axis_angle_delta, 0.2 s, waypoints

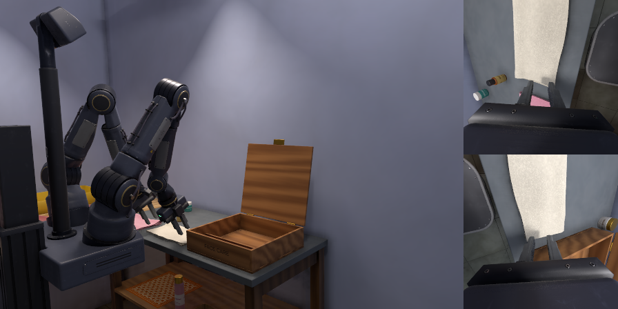R 359 -139 62, 44 -2 -90, 90 -3 44, 24. L 361 73 63, 44 -2 -90, -90 3 -44, 30. Base. Camera -480 -1206 494, 72 69 -12, 69 -72 -3

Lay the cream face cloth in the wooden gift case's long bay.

right position: 0.9 0.1 1.0; rotation: 0.06 1.00 0.00 5.6; gripper: 3.2
left position: 1.0 0.1 1.0; rotation: -0.05 1.00 0.00 5.1; gripper: 3.3
base: 0.0 0.0 0.0
